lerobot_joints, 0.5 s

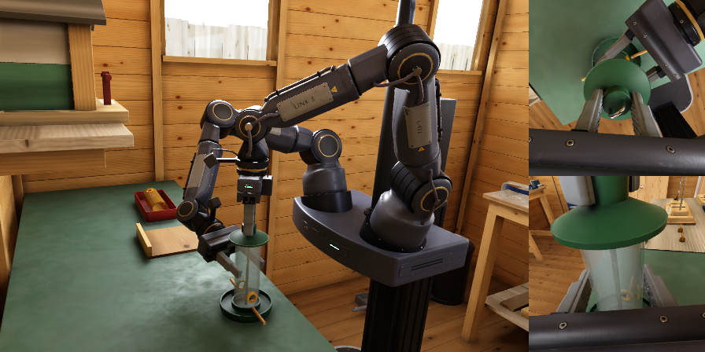R joints 8 71 21 85 43 54 46, 454 105 106, -27 93 -24, 96 28 0, 57. L joints -8 31 15 98 -30 63 -172, 455 102 204, 1 0 -100, -52 -86 0, 32. Torso joints 539. Base. Camera 816 827 550, -46 -85 -28, -88 46 5
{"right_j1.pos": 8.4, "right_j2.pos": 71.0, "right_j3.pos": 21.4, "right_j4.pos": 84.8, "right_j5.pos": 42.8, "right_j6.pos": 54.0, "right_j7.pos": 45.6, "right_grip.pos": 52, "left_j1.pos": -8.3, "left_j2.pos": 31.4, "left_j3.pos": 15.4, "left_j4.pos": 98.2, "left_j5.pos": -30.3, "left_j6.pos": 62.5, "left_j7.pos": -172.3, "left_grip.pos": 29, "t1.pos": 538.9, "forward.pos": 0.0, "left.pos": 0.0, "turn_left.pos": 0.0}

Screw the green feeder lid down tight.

{"right_j1.pos": 8.2, "right_j2.pos": 71.2, "right_j3.pos": 21.1, "right_j4.pos": 84.8, "right_j5.pos": 42.6, "right_j6.pos": 53.6, "right_j7.pos": 45.7, "right_grip.pos": 47, "left_j1.pos": -8.3, "left_j2.pos": 31.5, "left_j3.pos": 15.4, "left_j4.pos": 98.0, "left_j5.pos": -30.2, "left_j6.pos": 62.6, "left_j7.pos": -172.5, "left_grip.pos": 39, "t1.pos": 538.6, "forward.pos": 0.1, "left.pos": 0.1, "turn_left.pos": 0.0}
